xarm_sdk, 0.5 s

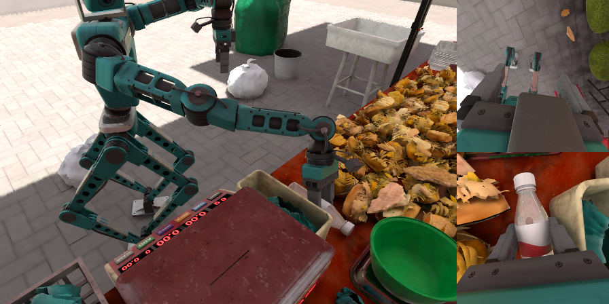R 573 -593 733, 1 -44 -90, -81 -53 25, 55. L 408 -40 911, 0 0 -100, 0 -100 0, 94. Camera 259 -1013 1289, 14 77 -62, 98 -17 0
right.set_servo_cartesian([573.5, -592.9, 733.0, 164.2, -21.3, -50.8])
right.set_gripper_position(493)
left.set_servo_cartesian([407.7, -40.3, 911.4, 180.0, 0.0, 0.1])
left.set_gripper_position(850)

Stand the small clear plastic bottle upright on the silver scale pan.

right.set_servo_cartesian([577.7, -589.7, 747.0, 164.2, -21.2, -50.8])
right.set_gripper_position(461)
left.set_servo_cartesian([407.8, -40.3, 911.2, 180.0, 0.0, 0.1])
